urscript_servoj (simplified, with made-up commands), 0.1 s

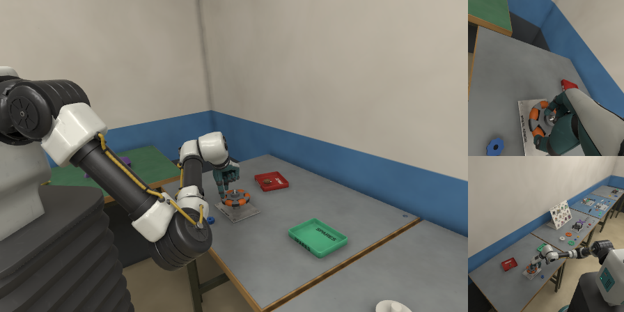R joints -4 37 119 29 -74 16, 428 -351 93, 0 0 -100, 100 4 0, 24, tips 15 19 124, 15 74 125, 7 43 70, -10 41 61, -22 40 55. Torso joints 433. Base. Camera -394 -622 526, 91 25 -34, 23 -97 -9
servoj([-0.0621, 0.6432, 2.0835, 0.5068, -1.2893, 0.2714])
rq_move(190)
set_thumb([0.015, 0.019, 0.124])
set_index([0.015, 0.074, 0.125])
set_middle([0.007, 0.043, 0.070])
set_ring([-0.010, 0.041, 0.061])
set_little([-0.022, 0.040, 0.055])
set_torso([0.433])
set_base([0.000, 0.000, 0.0000])

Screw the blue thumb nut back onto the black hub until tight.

servoj([-0.1960, 0.5521, 2.1838, 0.3868, -1.2755, 0.2884])
rq_move(189)
set_thumb([0.015, 0.019, 0.125])
set_index([0.015, 0.075, 0.125])
set_middle([0.007, 0.044, 0.073])
set_ring([-0.011, 0.042, 0.064])
set_little([-0.022, 0.040, 0.057])
set_base([0.000, 0.000, -0.0001])
